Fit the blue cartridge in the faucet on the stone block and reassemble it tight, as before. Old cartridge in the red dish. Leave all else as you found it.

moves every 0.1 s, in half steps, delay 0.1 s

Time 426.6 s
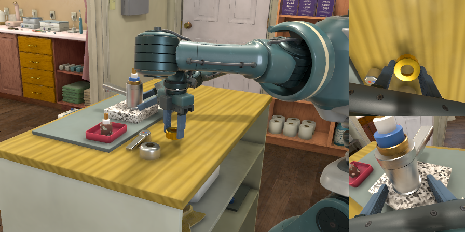C519 R470598562412543482480500598081e589550571 L503601507500600500566500425048e492531435

L463424557500474500500
L455424567500470500500
L452424572500468500500
L450424574500466500500
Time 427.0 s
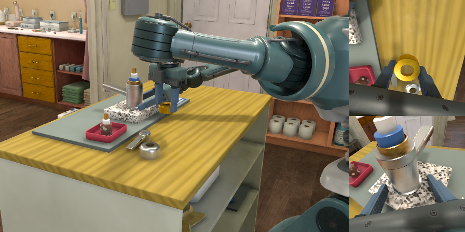C519 R470598562412543482480500598081e589550571 L495584519500600500580500440048e490524447

L452426575500466500500
L450430576501466499500
L447440579501464499500
L444454582500462500500
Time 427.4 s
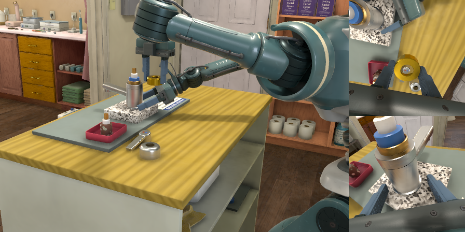C519 R470598562412543482480500598081e589550571 L485568536501600500593499462048e491516464

L441474587500458500500
L441490587500456500500
L446508578501460501500
L455520561500468503500
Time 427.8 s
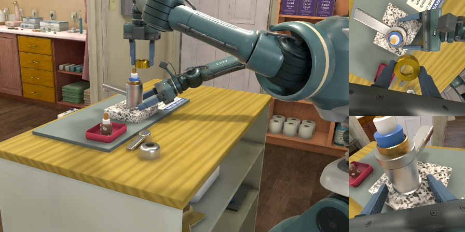C519 R470598562412543482480500598081e589550571 L473562554501600500600499493048e496515486

L468530539499480501500
L480538520500490500500
L490540506501496501500
L493534501
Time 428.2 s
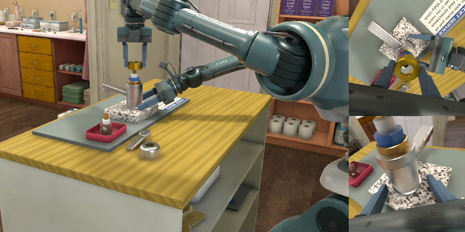C519 R470598562412543482480500598081e589550571 L468568562501600500600499506048e498519494

L496526501
L499518501
L497510500
hold
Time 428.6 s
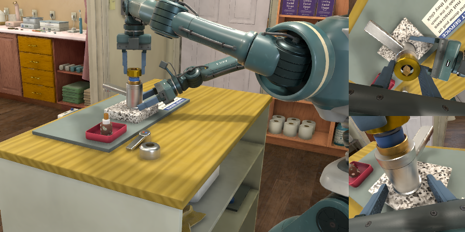C519 R470598562412543482480500598081e589550571 L468572562500600500600500506048e497521493

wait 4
L499504501
hold
hold
hold
L496504501
L497506503
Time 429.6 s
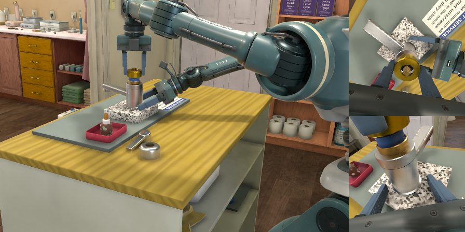C519 R470598562412543482480500598081e589550571 L468572562500600500600500506048e497521493

L497508503
L497510503
L496512501
L497514500
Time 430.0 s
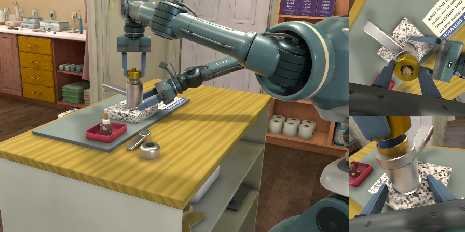C519 R470598562412543482480500598081e589550571 L468574562500600500600500506048e497521493

L499514501
L499514501
L499518501
L499522501
R502526496 L497504503
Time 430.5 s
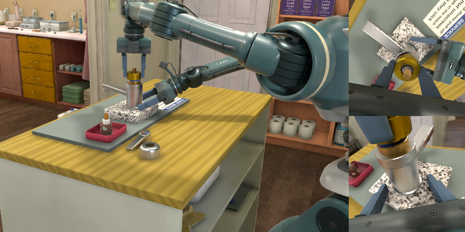C519 R470598562412543482480500598081e589550570 L468574562499600500600501506048e497522493

hold
hold
L497504500
hold
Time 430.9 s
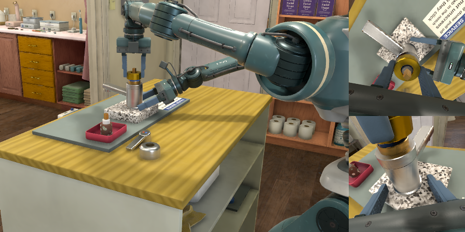C519 R470598562411543482480500598081e589550571 L468574562500600500600500506048e497522493

hold
L499500501
L499496501
L499492501
